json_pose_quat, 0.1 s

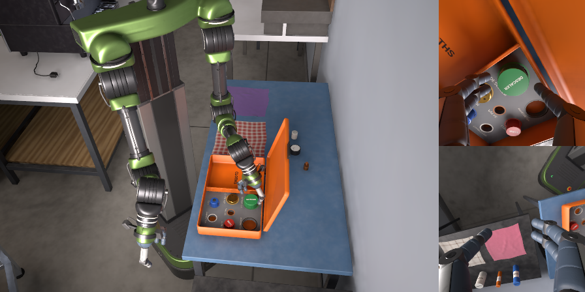R 562 -421 281, 0 0 -100, -57 82 0, 66, tips 0 -42 145, 12 41 147, -12 40 146. L 466 73 62, 0 0 -100, 100 10 0, 73, tips 0 47 145, 12 -43 147, -12 -43 147. Base. Camera 1193 -590 1334, -58 41 -70, 61 79 -5
{"right": {"position": [0.562, -0.421, 0.281], "rotation": [0.003, -0.299, 0.954, 0.001], "gripper": 0.066, "thumb": [0.000, -0.042, 0.145], "index": [0.012, 0.041, 0.147], "middle": [-0.012, 0.040, 0.146]}, "left": {"position": [0.466, 0.073, 0.062], "rotation": [0.001, 0.671, 0.742, -0.002], "gripper": 0.073, "thumb": [0.000, 0.047, 0.145], "index": [0.012, -0.043, 0.147], "middle": [-0.012, -0.043, 0.147]}, "base": [0.000, 0.000, 0.000]}

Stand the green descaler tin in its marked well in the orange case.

{"right": {"middle": [-0.012, 0.041, 0.146]}, "left": {"position": [0.431, 0.096, 0.096], "rotation": [0.001, 0.617, 0.787, -0.012], "gripper": 0.072, "thumb": [0.000, 0.046, 0.145], "index": [0.012, -0.044, 0.146]}}
